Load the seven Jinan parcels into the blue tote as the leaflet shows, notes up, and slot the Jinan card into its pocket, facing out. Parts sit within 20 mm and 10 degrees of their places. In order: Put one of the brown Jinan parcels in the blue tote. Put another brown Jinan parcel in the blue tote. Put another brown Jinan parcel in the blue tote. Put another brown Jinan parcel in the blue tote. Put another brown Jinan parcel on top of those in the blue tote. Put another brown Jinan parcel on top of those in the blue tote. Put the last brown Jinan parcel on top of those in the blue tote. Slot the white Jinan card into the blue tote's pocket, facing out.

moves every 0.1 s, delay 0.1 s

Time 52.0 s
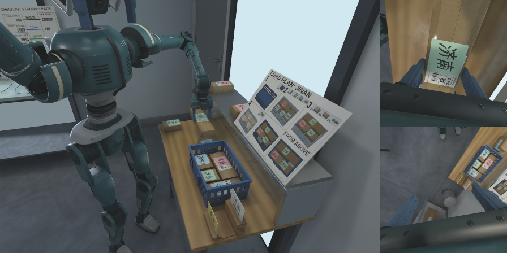C533 R463519373500600499551500586110e398498355 L519652495500600500597500524072e500563560

L512490442500499500500
L514492441
L516495441
L517497442499499499500
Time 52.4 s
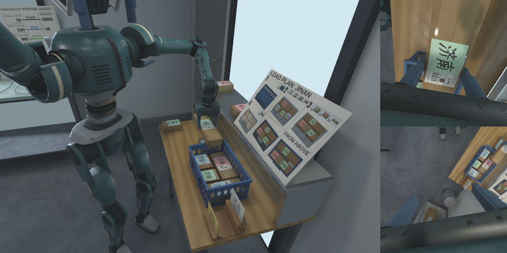C533 R463518373500600499551500586110e398498355 L525649469500600500597500525072e515569540

L519499443
L521501444e516507446
L522504447e512506445
L521507452500500499500e506508450
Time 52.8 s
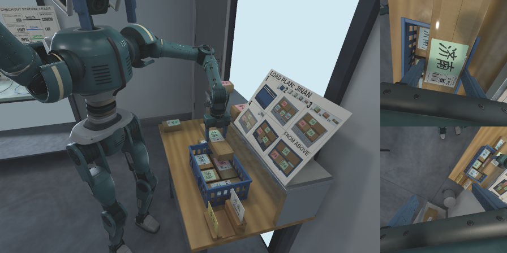C533 R463519373500600499552500586110e398498355 L534650445500600500597500526072e522572516

L517510463e502508459
L513511475
L508507488
hold
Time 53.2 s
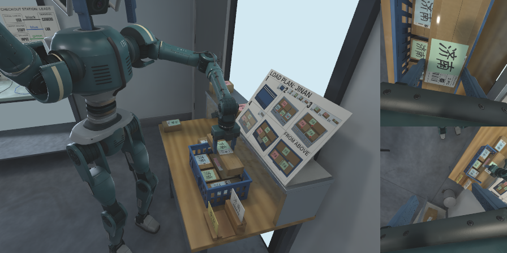C533 R463519373500600499551500586110e398498355 L539654433500600500597500526072e522575502

L500500501
L500500501
L500502500
L501512500
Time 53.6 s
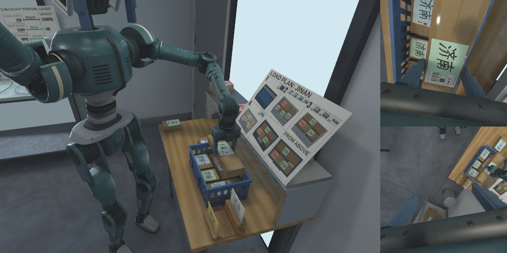C533 R463519373500600499551500586110e398498355 L539654433500600500597500526072e522575503

L502523501
L501531501
L501533500
L500528500
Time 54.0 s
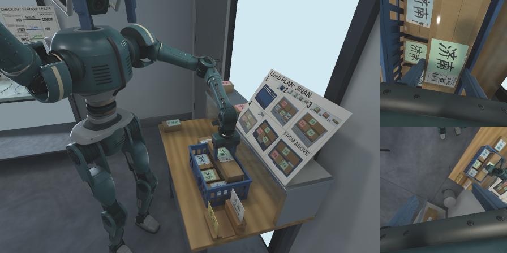C533 R463519373500600499551500586110e398498355 L540667433500600500596500526072e520582499

L500520500
L500515500
L500513500
L500507500
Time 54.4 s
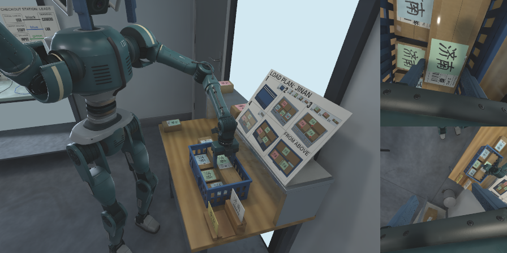C533 R463519373500600499551500586110e398498355 L540675433500600500596500526072e518586497

L500501500
hold
hold
L500500500
hold
hold
hold
L500499500
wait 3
L500501500500500500514
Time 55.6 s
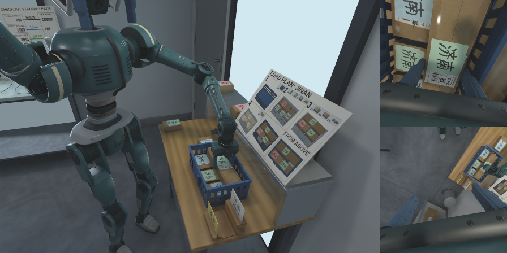C533 R463519373500600499551500586110e398498355 L540675433500600500596500526072e518586497

L500501500501500499506
L500499500502500493500
L500496500503501487500
L500494500504500485500
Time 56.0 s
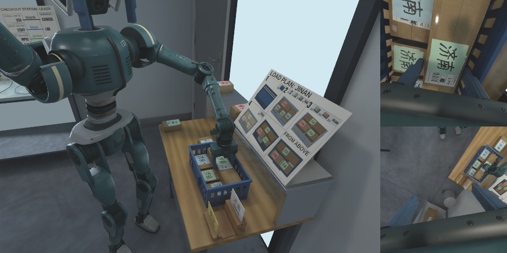C533 R463519373500600499551500586110e398498355 L540674433510599503596490526078e519585497

L499493499505500484500
L500494499504500484500
L502495500504500486500
L505497502503500491500
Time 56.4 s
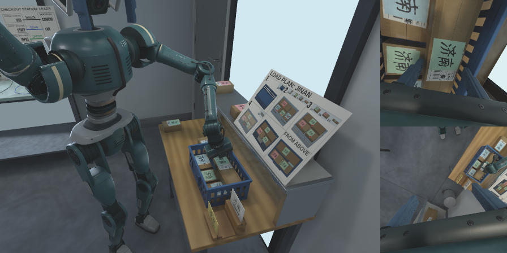C533 R463519373500600499551500586110e398498355 L540672433532594509591466525078e519584494

L507498502501500496490
L508500502500500498500
L505502502500500499486
L503502501
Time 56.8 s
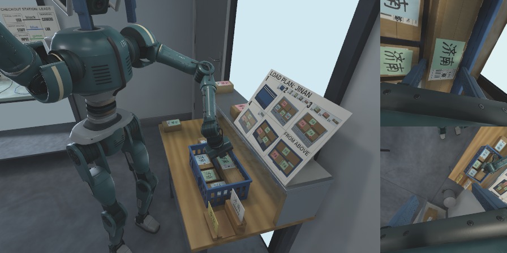C533 R463519373500600499551500586110e398498355 L542672434537593510589462524061e519584494

L503502501
hold
L502501501
hold
hold
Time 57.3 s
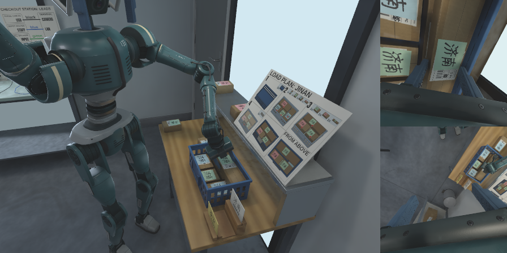C533 R463519373500600499551500586110e398498355 L543672434536593510590463524062e519584494

L497488499
L492474501500501501503e507484507
L487465513498504509500
L487462529497507518504
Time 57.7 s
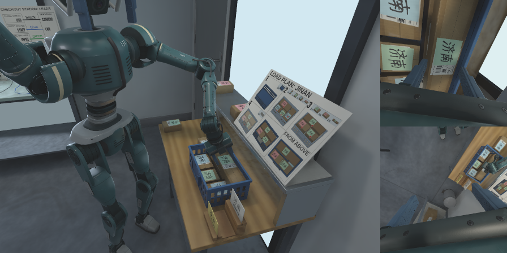C533 R463519372500600499551500586110e398498355 L540662436532595508592468522065e522578500

L488464541497512522500
L488468548497516522506
L490470552499519517500
L493472555500520511507
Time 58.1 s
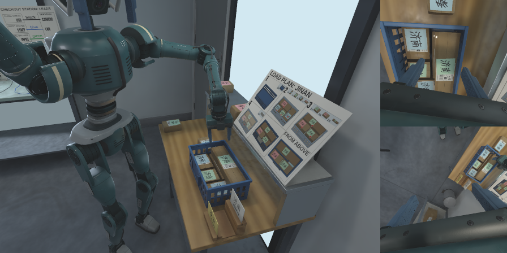C533 R463519373500600499551500586110e398498355 L535647456505600500600495501075e520568526

L496475557500521506500
L499477558500522502506
L501479558501523501500
L501480558501523501506
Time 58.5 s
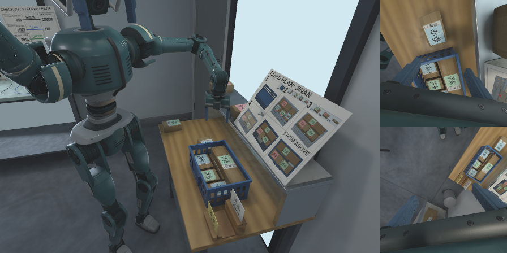C533 R463518373500600499551500586110e398498355 L535637481501600500595499468088e510562549

L503482559500523501500
L504484559500523501500
L506485559500523501500
L507486560500524500500
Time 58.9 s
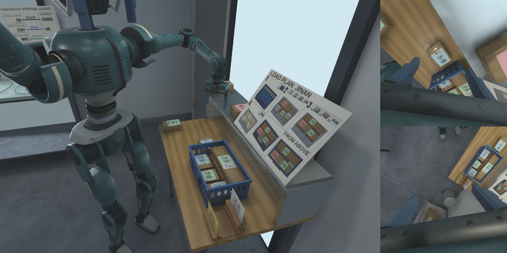C533 R463519373500600499551500586110e398498355 L537629507500600500578500437094e493558566

L509488560500523500500
L510490560501522500500
Re500499500 L511491559501522500500e475500513
L512492560500521500500e479502510
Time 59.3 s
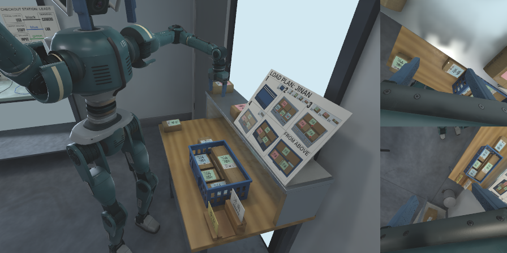C533 R463519373500600499551500586110e398498355 L541624533500600500553500415094e479556574

L514494560500520500500e485501506
L515496559501518500500
L516497557501515500500
L516499554500511500500
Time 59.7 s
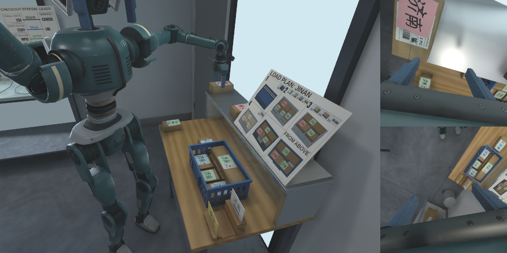C533 R463519373500600499551500586110e398498355 L548622559500600500528500404094e475556576

L514501544
L511503532501502499500
L507502517
hold
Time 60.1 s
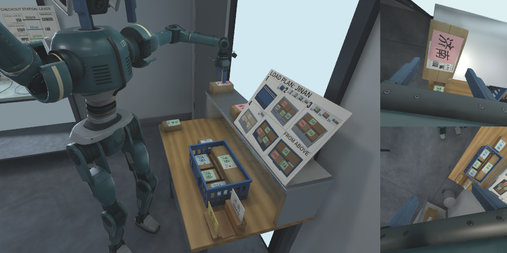C533 R463518373500600499551500586110e398498355 L552623574500600500523500403094e478556575

hold
hold
L502510500500501500500
L504519501
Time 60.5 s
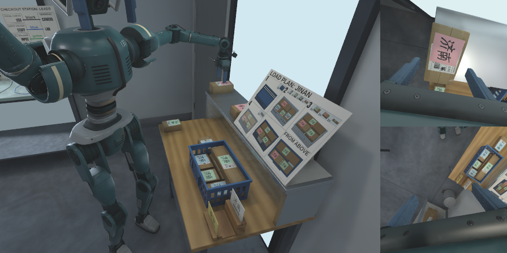C533 R463518373500600499551500586110e398498355 L553624574500600500523500403094e479556575

L503522500
L501519500
L499512500
L499504501501500500500
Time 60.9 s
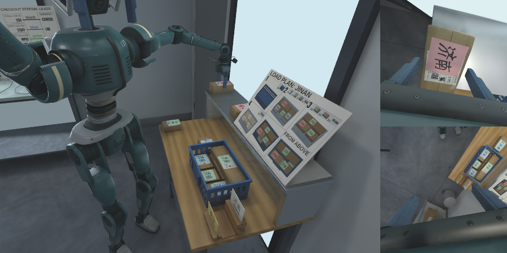C533 R463519373500600499551500586110e398498355 L554632574500600500522500403094e481557573

hold
hold
hold
L500500500500500500470
hold
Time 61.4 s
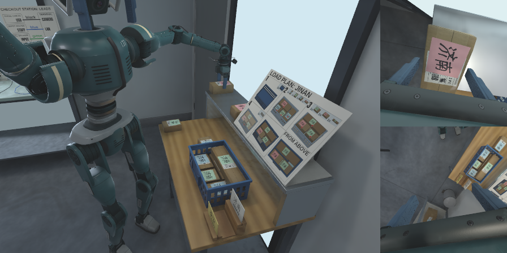C533 R463519373500600499551500586110e398498355 L553632574500600501522500403089e481557573

hold
hold
hold
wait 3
L499488495500498500500
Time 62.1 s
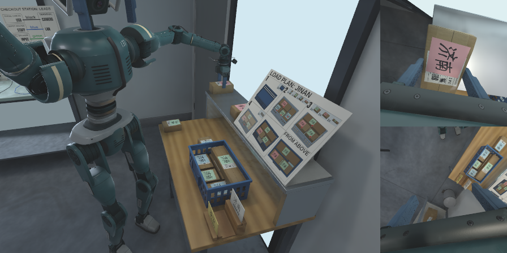C533 R463519373500600499551500586110e398498355 L553632574500600500522500403078e481557573

L496476487500495500500
L490475471499490500500e487500507
L485480455499483500500e488501506
L482487446500479501500e492500503
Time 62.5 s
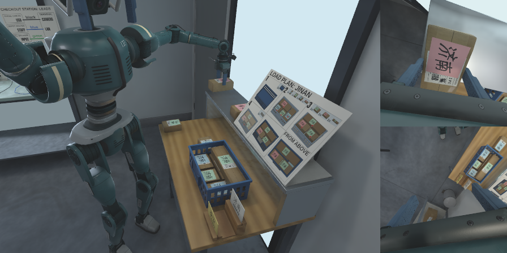C533 R463519373500600499552500586110e398498355 L549623562500600500538500407078e476556576

L482492443500476501500e498500501
L482497441499474500500e503501499
L482499440499473500500e509501496
L483502440500473501500
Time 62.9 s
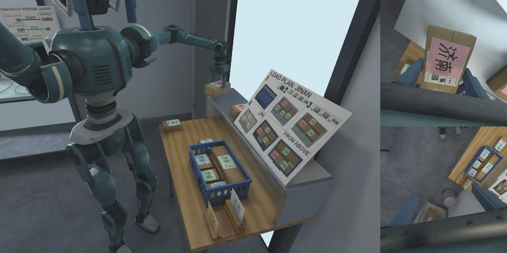C533 R463518373500600499551500586110e398498355 L541621537501600500570500428078e477557575

L483504441500472501500
L484507441500472500500
L484509441499472500500
L484510442499472500500
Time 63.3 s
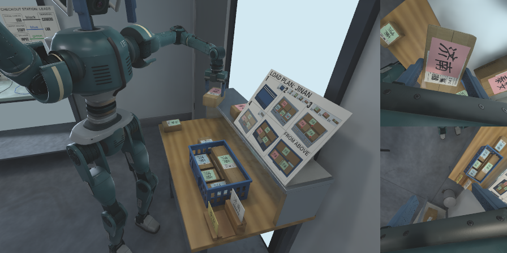C533 R463518373500600499551500586110e398498355 L534624511500600500593500463078e488557570

L485512442500472500500
L486514442500473500500e539504468
L487515443500475500500e538504463
L488516444500476499500
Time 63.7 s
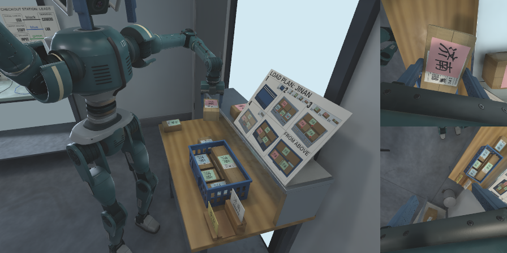C533 R463518373500600499551500586110e398498355 L528630486500600500600500502078e505559556

L488519445500479499500
L489521445500486500500
L489523445499492500500
L490524447e520513447
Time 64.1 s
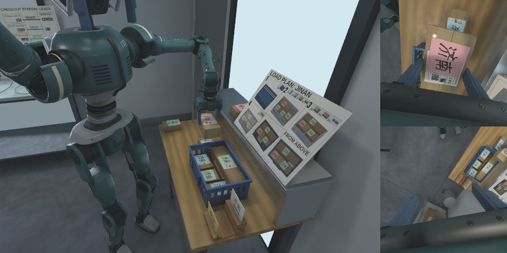C533 R463519373500600499551500586110e398498355 L523640462500600500597500525078e518566534

L492524452e514514450
L495521462500500499500e508514460
L496518474
L499510487
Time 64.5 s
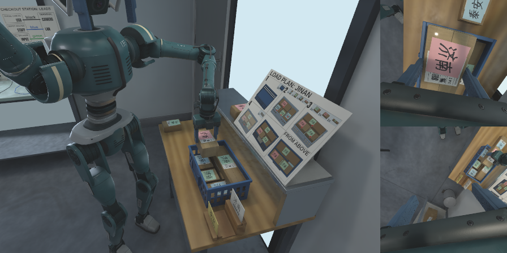C533 R463519373500600499551500586110e398498355 L519650444500600501597500526078e522571516

L500502496
hold
hold
L500511501
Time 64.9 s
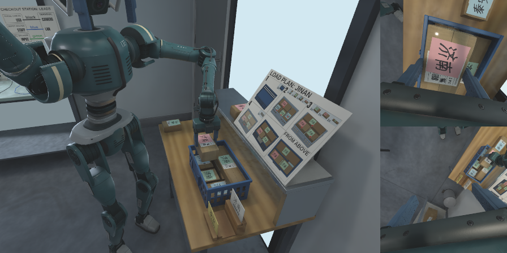C533 R463519373500600499551500586110e398498355 L519650443500600500597500526078e522572515

L501523501
L501531501
L501532500
L500527501
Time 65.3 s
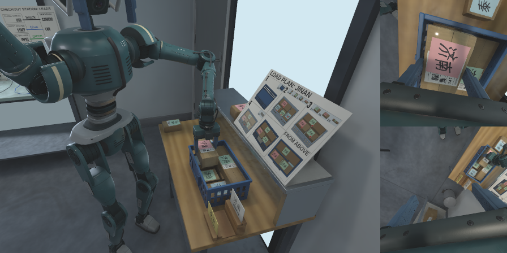C533 R463519373500600499551500586110e398498355 L520663444500600500597500526078e521578513

L500519500
L500514500
L500512501
L500507500
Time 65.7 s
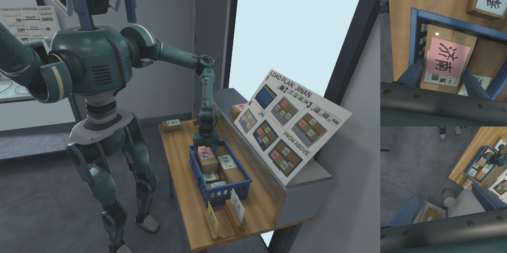C533 R463519373500600499551500586110e398498355 L520670444500600500597500526078e520582511

hold
hold
hold
L500500500500500500500
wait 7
L500500500500500500514
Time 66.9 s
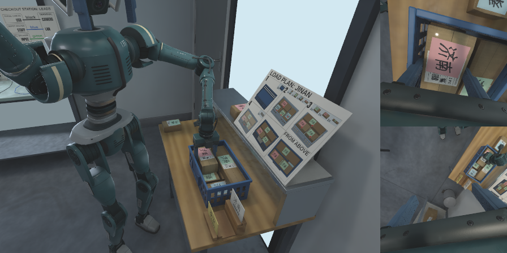C533 R463519373500600499551500586110e398498355 L520670444500600500597500526078e520582512

L500500500500500500503
L500498500
L499492500
L500487500
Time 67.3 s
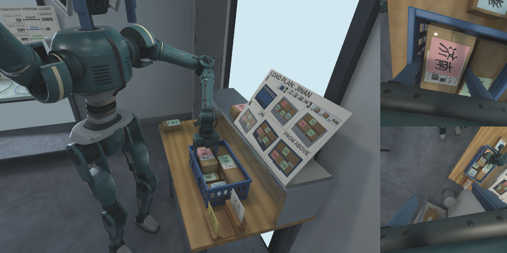C533 R463519373500600499551500586110e398498355 L520670444499600500597501526080e520581512

L500491500
L500497500
hold
hold
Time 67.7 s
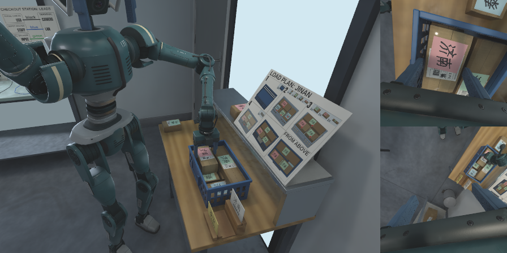C533 R463519373500600499551500586110e398498355 L520667444500600500597500526081e520580513

L499487503
L496476509500502500505
L489479525500509500500
L482488542501516500500
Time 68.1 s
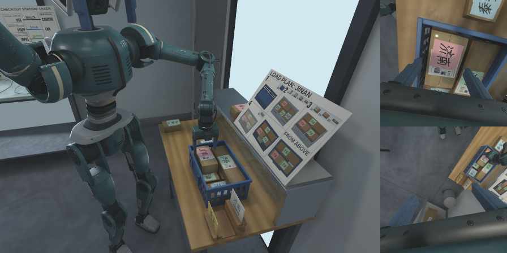C533 R463519373500600499551500586110e398498355 L517659449500600500598500520086e520576519

L477496552501521500500
L475501554500524501504
L475505554500526501500e482488545
L475507554501528501503
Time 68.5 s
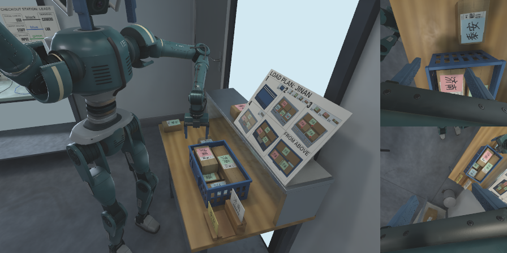C533 R463518373500600499551500586110e398498355 L507659472500600500599500485090e514572540

L475509554501529501500
L474511554501529501500
L474512554500529501500
L474513553500529501500
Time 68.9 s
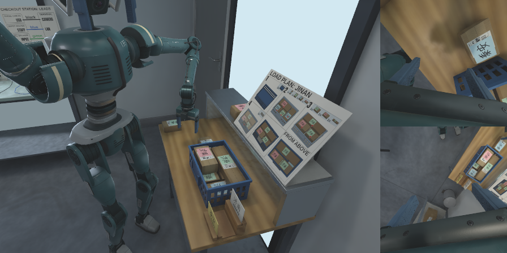C533 R463519373500600499551500586110e398498355 L496663496500600500583500444093e501567558

L474513552500529500500
L474514552500528500504
L474515552501526500500
L475516552501525500500
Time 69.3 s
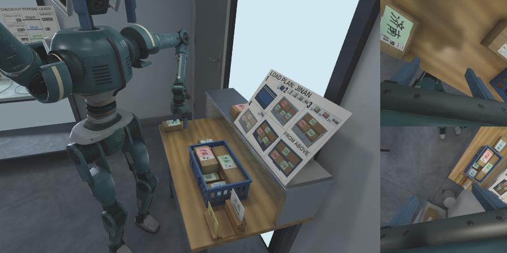C533 R463518373500600499551500586110e398498355 L485669519500600500552500415093e487560570

L475516550500522501500
Re501500500 L476515547500518501504e491487505
L480512539501510500500e498491501
L486510529501503500500e501497499
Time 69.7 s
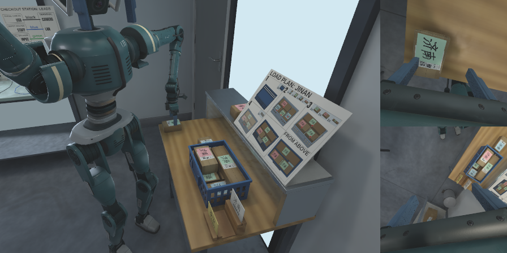C533 R463518373500600499551500586110e398498355 L475676538500600500528500404097e482555573

L493506515e502499499
hold
L500500500500500500503
hold
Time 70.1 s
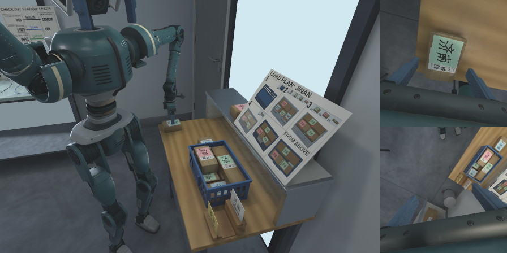C533 R463519373500600499551500586110e398498355 L473677542500600500528500404098e482554573

L500500500500500500496
hold
hold
hold
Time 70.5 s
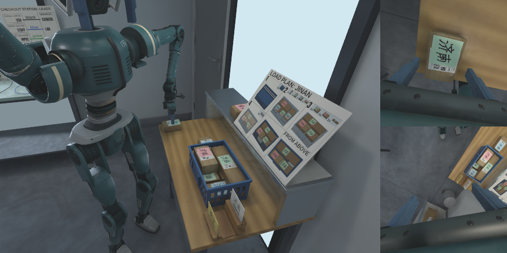C533 R463519373500600499551500586110e398498355 L473677542500600500528500404094e482554573

L501508500500499500500
L501517501500498500500
L501519501
L500516500
